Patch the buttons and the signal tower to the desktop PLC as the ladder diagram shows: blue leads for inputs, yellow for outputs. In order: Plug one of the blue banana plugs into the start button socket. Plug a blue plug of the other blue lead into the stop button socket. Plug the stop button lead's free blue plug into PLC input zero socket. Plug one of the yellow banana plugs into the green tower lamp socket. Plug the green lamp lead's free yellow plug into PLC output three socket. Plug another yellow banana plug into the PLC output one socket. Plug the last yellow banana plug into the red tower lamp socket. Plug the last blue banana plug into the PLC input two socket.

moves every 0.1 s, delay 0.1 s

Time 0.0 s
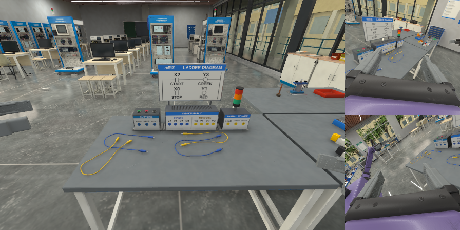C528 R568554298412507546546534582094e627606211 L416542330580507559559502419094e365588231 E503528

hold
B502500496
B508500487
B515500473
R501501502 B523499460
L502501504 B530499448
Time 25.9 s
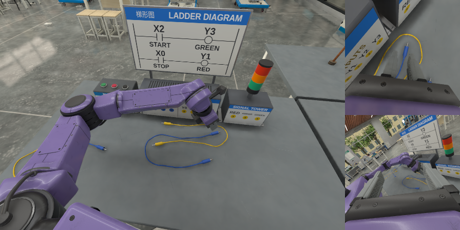C548 R585547279429507570568534566094e616599178 L541625346544588516535500406026e435586327 E520548

hold
L502503500
L500501500
hold
hold
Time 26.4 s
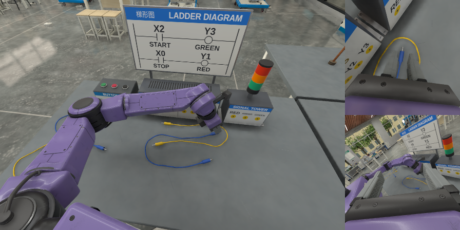C548 R585547279429507570567534566094e617599178 L544628345545588514531500405026e436587327 E520548

L500504500
L500509500
L500516500
L499521500
L499521500
L499518500
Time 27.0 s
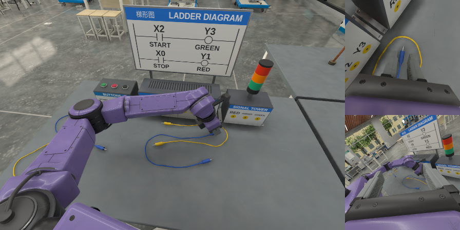C548 R585547279429507570567534566094e616599178 L544633345545588514531500405026e436590327 E520548

L500512500
hold
hold
hold
hold
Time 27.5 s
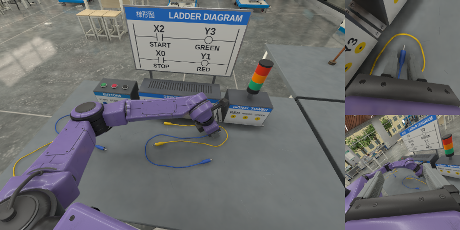C548 R585547279429507570567534566094e616599178 L544637345545588514531500405026e436591327 E520548

L499500500501500500474
hold
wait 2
L500499500
L500494500
L499488500
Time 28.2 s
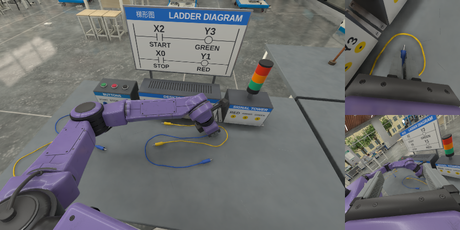C548 R585547279429507570567534566094e616599178 L544637345545588515531500405011e436591327 E520548

L495478501500498500500
L490469502500496500500
L481459503499492500500e487482502
L473452504499489500500e481479501
L463451505499486500500e471479498
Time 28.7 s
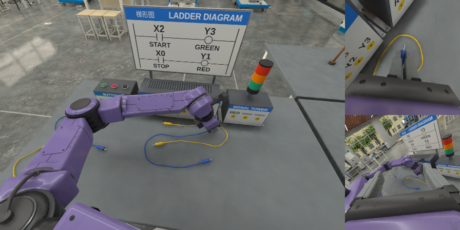C548 R585547279429507570567534566094e617599179 L540626346544588517536500407011e432585327 E520548

L455455506500484500500e466481495
L446465507500483500500e456484490
L439477508500483501500e451488486
L433488510500483501500e447493481
L429497510500484501500
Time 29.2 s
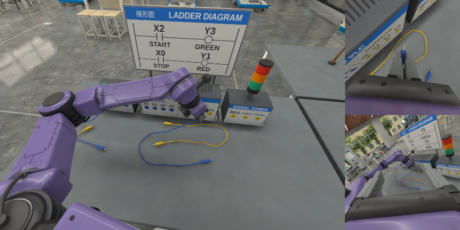C548 R585547279429507570567534566094e617599179 L522612349540588526554500416011e416579324 E520548

L426502510499484500500
L425504510499484500500
L424505509499484500500
L425505509500484501500
L425504510500484501500
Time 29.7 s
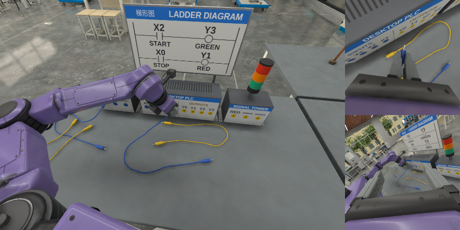C548 R585546279429507570567534566094e617599179 L494611353534588533571499429011e394577310 E520548

L425504510500484501500
L425504509499484501500
L425505509499484500500
L425505509500484500500
L426505509500484500500
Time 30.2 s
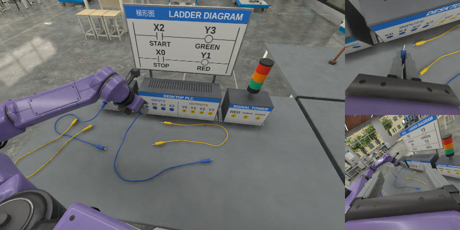C548 R585546279429507570567534566094e617599179 L465613357526588540584499446011e378574290 E520548

L430506510500483501500e481491453
L436508512500483501500e486491462
L446512515500483501500
L457517518500483500500
L468520519500483500500
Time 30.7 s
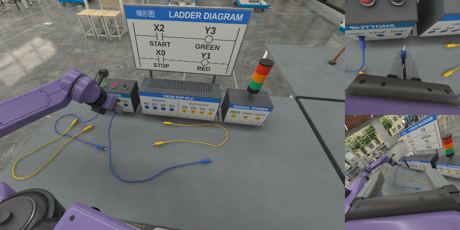C548 R585546279429507570567534566094e617599179 L440616361516588544594500466011e373572276 E520548

L477521519500484500500
L485518516500487501500
L490514512500490501500
L494509507
L497504504500496500500
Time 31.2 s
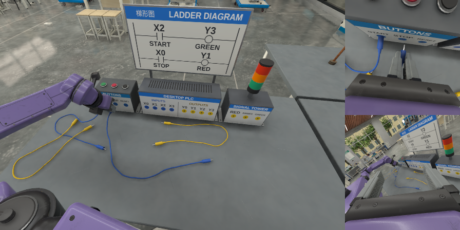C548 R585546279429507570568534566094e617599179 L432623367508588546599500484011e373573278 E520548

hold
hold
hold
hold
L501500502500501500500
L501500504
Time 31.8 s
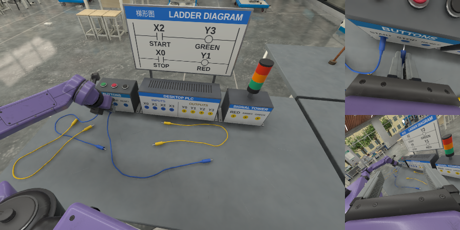C548 R585546279429507570567534566094e617599179 L432624368507588546599500486011e373573279 E520548

L501500506
L501500507500501500500
L501499508
L502499510
L502499513
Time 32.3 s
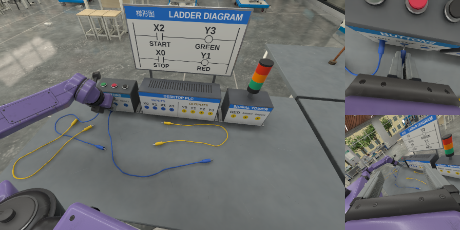C548 R585546279429507570568534566094e617599179 L432624371507588546599500485011e374573281 E520548

L503500516
L503500516
L503500514
L502500512
L501500510
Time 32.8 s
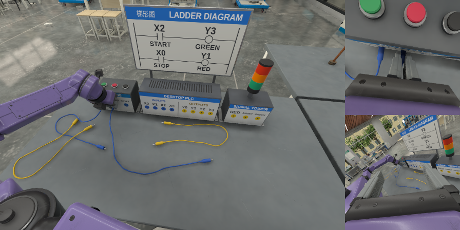C548 R585546279429507570568533566094e617599180 L433624375507589545599500485011e376575286 E520548

R501501504 L501500505
L500500500
L500500499
hold
L500500499
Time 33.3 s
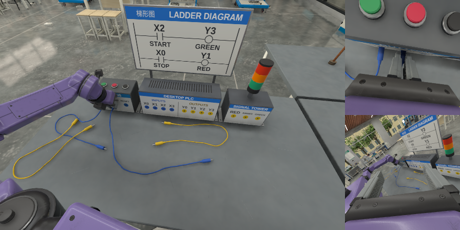C548 R585546279429507570568534566094e617599179 L433624374507589546599500485011e375574284 E520548

hold
hold
hold
L501499500500500500515
hold
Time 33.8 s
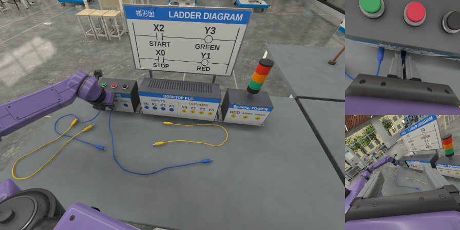C548 R585546279429507570568534566094e617599179 L432624373507588546599500485013e375574283 E520548

L501495498
L500490495
L504484489500502500500
L510480483500505500500
L523481476500509500500
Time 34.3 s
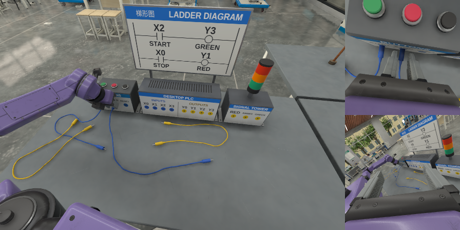C548 R585546279429507570567534566094e617599179 L434620371508588546599500483026e374573282 E520548

L534484472500513500500
L548490468500517500500
L557496466500520500500
L564499464500522500500
L566501463500523500500
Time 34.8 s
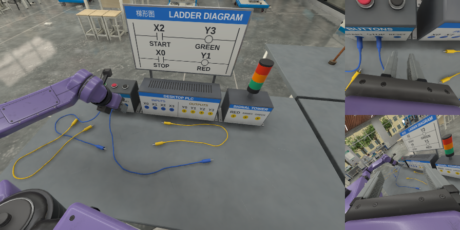C548 R585546279429507570567534566094e617599179 L451616359517588544593500463026e375574284 E520548

L567502462500523500500
L567502462500523499500
Re500499500 L567502462500523499500e521509535
L566502462500524499500
L566502462500524500500
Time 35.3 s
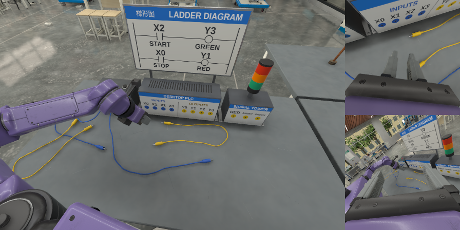C548 R585546279429507570568534566094e617599179 L477617345530588537577500436026e382576296 E520548

L567502462500524500500
L567501462500523500500
L566501462500523500500
L566502462499523499500e549510540
L565503462499523499500e552511537
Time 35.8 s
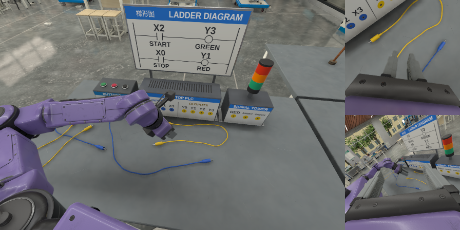C548 R585546279429507570568534566094e617599178 L503618330539588526554501416026e398580313 E520548

L562507463500523499500e554512532
L558512465500523500500
L550518469500522500500
L542523474500519500500
L531523481500515499500
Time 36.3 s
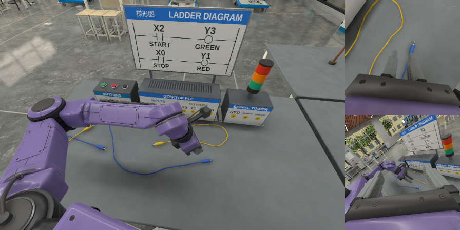C548 R585546279429507570568534566094e617599178 L524623317545588513527500404026e417584324 E520548

L522521487500512499500
L513513492
L506508496
hold
hold
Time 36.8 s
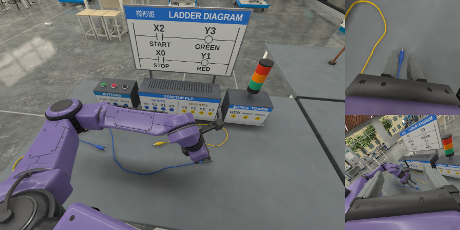C548 R585546279429507570568534566094e617599178 L530628314546588508516500401026e422587325 E520548

hold
L500504501
L500508501
L500515501
L499520500
L499520500
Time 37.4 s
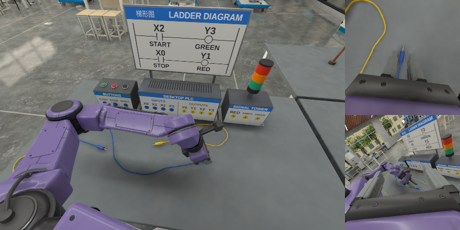C548 R585546279429507570567534566094e617599178 L530631314547588508516500401026e422588324 E520548

L500517500
L500511500
hold
hold
hold
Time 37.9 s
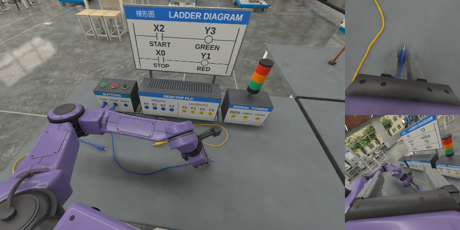C548 R585546279429507570567534566094e617599178 L530636314547588508516500401026e422590324 E520548

hold
L500500500500500500474
hold
hold
hold
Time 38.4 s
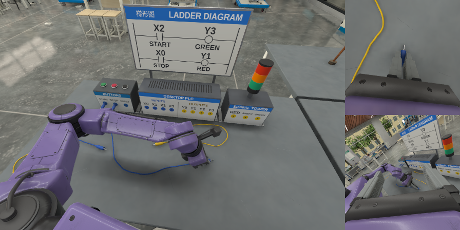C548 R585546279429507570567534566094e617599178 L530636314547588508516500401011e422590324 E520548

L500499500
L499495500
L498488501500499500500
L494478504500497500500
L489469508500494500500e490487500
L480461514500490500500e483484497
L472457520500485500500
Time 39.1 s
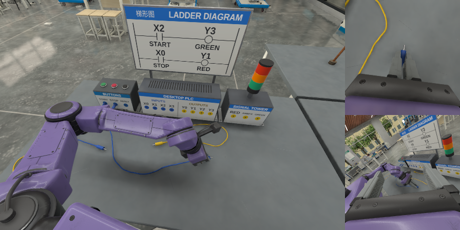C548 R585546279429507570567534566094e617599179 L528629315546588510520500402011e419587324 E520548

L464460526500481500500
L458467530500478500500
L454478533500476500500
L452488535500475501500
L452495536500474500500
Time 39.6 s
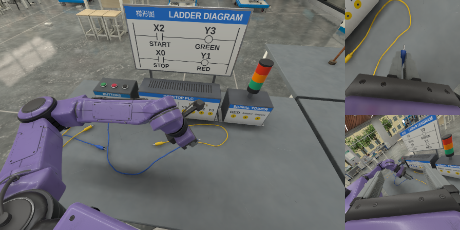C548 R585546279429507570567534566094e617599179 L514616326543588521545500411011e406580319 E520548

L451500536500473501500
L451501536500473500500
L451502536500473500500
L451502536500473500500e474499477
L451503536500473500500e476499478
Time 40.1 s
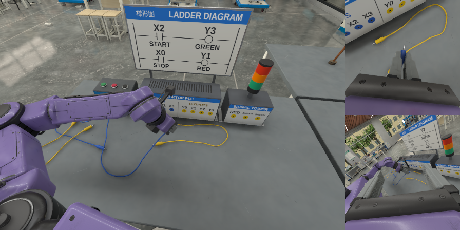C548 R585546279429507570567534566094e617599178 L495616340533588535573500432011e393578310 E520548

L451504535500474501500e480500480
L453505535500474501500
L457507534500475501500
L462511532500475500500
L469514529500477500500
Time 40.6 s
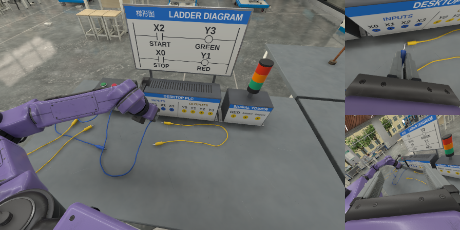C548 R585546279429507570567534566094e617599179 L477618353519588543592500461011e387578303 E520548

L476516526500480500500
L483515521500484500500
L488512515500488500500
L493508509500492500500
hold
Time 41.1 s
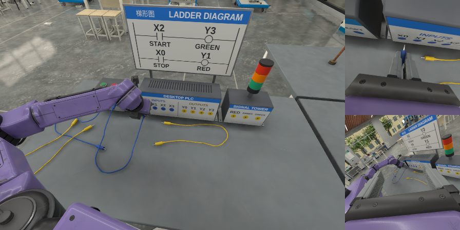C548 R585546279429507570568534566094e617599178 L469623362508588546599499484011e387579303 E520548

hold
hold
hold
L501499502
L501499504500501501500
L502499506
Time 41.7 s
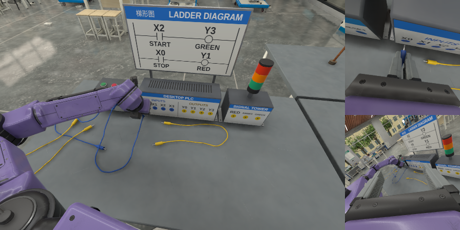C548 R585546279429507570567534566094e617599179 L468624363507588546599499486011e388579304 E520548

L501500508
L501500509
L501500511
L502499513
L503500516501500499500
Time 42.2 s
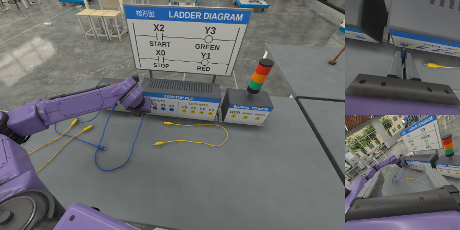C548 R585546279429507570568534566094e617599179 L469624366506589546599500486011e389579306 E520548

L503500516
L503500515
hold
L501500511
L500500505
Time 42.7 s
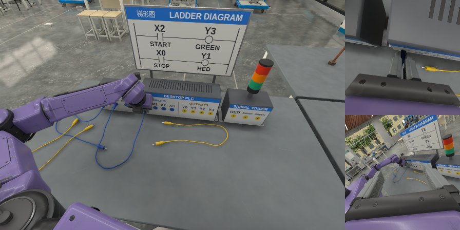C548 R585546279429507570568533566094e617599180 L470624370507589545599500486011e391579308 E520548

L500500500
L500500498
hold
hold
hold
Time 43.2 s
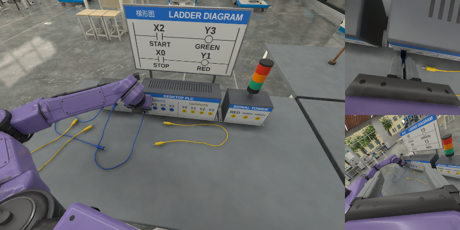C548 R585546279429507570567534566094e617599178 L469624368507588547599500486011e390579306 E520548

hold
R495504504499498499460 L501499500500501500515
R488509509499497497460
R477517517497494494467 L500495498
R468524524496491491500 L498490495
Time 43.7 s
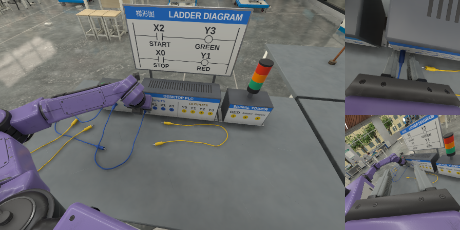C548 R582548281427510568567533567043e618597180 L469624368507588547599500485026e390579306 E520548

R459530530495488489500 L494483491
R454534534495487487500 L488478487
R451537536495487486500 L479474484
R449539537495486485500 L468472482501500500500
R449539537496486485500 L456474480
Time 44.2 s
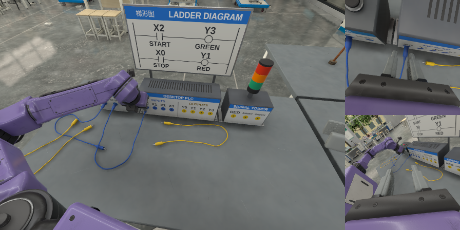C548 R565561294420526553559527576043e626581190 L464616363507588547599500485026e385576301 E520548

R449539538496487485500 L447475481501501500540
R450539538496487485500 L441477481501501500540
R450539538497487485500 L439478481501501500540
R450539538497487485500 L442480481501501500532e477492434
R450539539498488484500 L447482483501501500500e483492439
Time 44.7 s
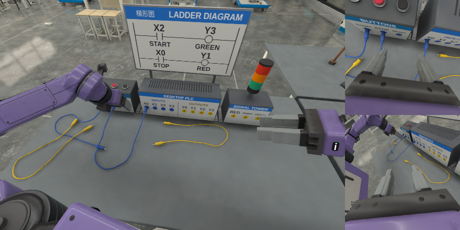C548 R546576308419545536549520585043e629557214 L442606356508587549599500484094e373573278 E520548

R450538539498488484500 L457486486501501500500
R450538539499488484500 L467489491
R451538539499488485500 L480493494
R451538540499488485500
R451537540500489485500
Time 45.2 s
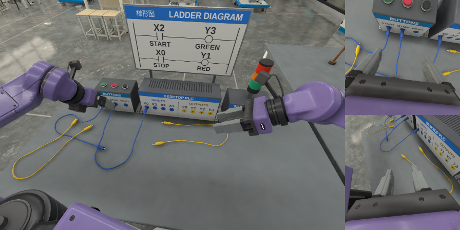C548 R527591323425563522538513592043e617543244 L430602352508586550599500483094e370571264 E520548

R451537540500489484500
R451537539501489484500
R451537539501489484500
R451536540502489484500
R452536540502490485500e427511548
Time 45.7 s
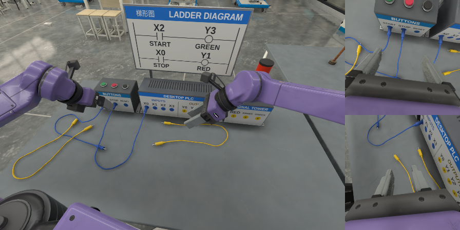C548 R509605339438577511525507596043e594543269 L430602352508586550599500483094e370571264 E520548

R455538539503491486500
R460539537503492487500
R469539533503493490500
R478538528502495492500
R487533521
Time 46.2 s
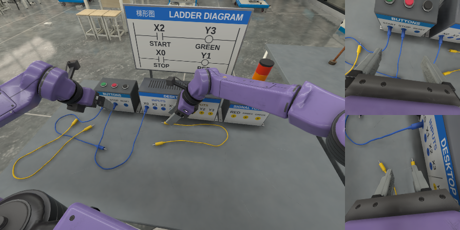C548 R495621352450587506515501599043e570552283 L430602352508587549599500483094e370571264 E520548

R494527514
R498517509
hold
hold
hold
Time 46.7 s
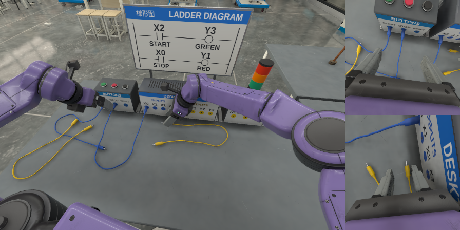C548 R493628356452587507514500599043e565558285 L430602352508586549599500483094e370571264 E520548

hold
R500504500501500500496
R500508500
R501515500
R501520500500501500500
R501521501
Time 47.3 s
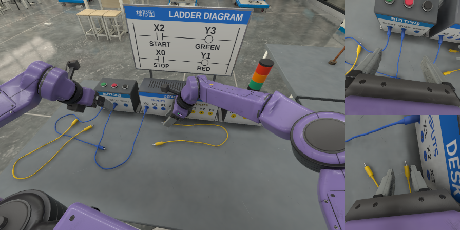C548 R493630356452587507514499599039e565560286 L430602352508586550599500483094e370571264 E520548

R500518501
hold
R500506500
hold
hold
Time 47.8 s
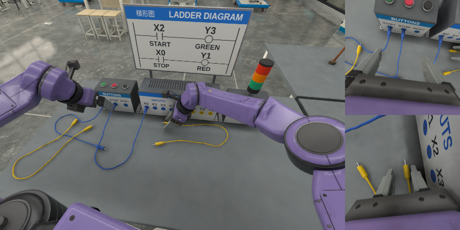C548 R493636356452587508515500599039e565562286 L430602352508586549599500483094e370571264 E520548

hold
R500500500500500500461
hold
hold
hold
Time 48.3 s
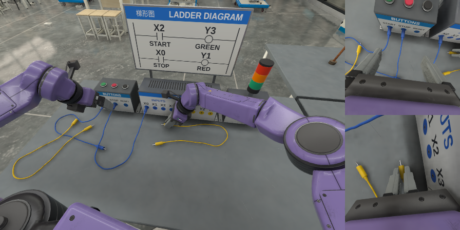C548 R493636356452587508515500599012e564562286 L430602352508586549599500483094e370571264 E520548

R500499500
R501494499
R502488497e502488498
R506478495500503500500
R512469492500506500500
R522461489500510500500
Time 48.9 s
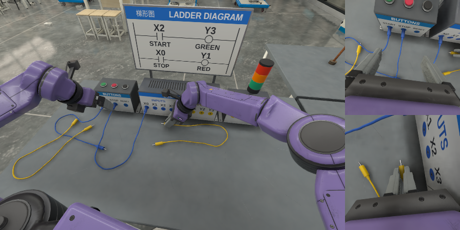C548 R494632355452587508516499599012e567557285 L430602352508586549599500483094e370571263 E520548

R532457486500514500500
R542459485500519500500
R549466485499522500500e537456469
R554477487499524500500e534461467
R557487489499525501500e530466467
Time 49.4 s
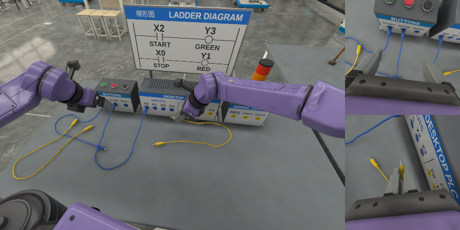C548 R507618351455587519537499593012e580541275 L430602352508586549599500483094e370571264 E520548

R559495490499526501500e527471468
R560499491500527500500
R560501491500527500500
R560501491500527500500
R560502491499527500500
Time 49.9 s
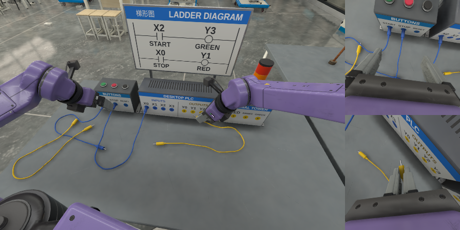C548 R530616347464587533567500574012e590530263 L430602352508586549599500483094e370571264 E520548

R561502491499527500500
R561502492500526500500e502479475
R561501491500526499500
R561501491500527499500
R561501491500527499500
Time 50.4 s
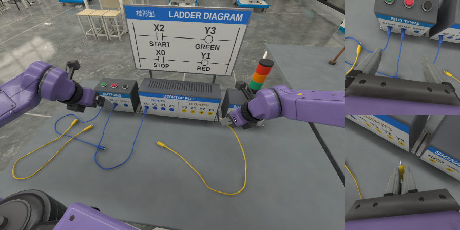C548 R554616344477587543589500546012e591522253 L430602352508586549599500483094e370571264 E520548

R560502492500527500500
R559504493500526500500
R554507498500526500500
R548511502500525499500
R539514509500523499500
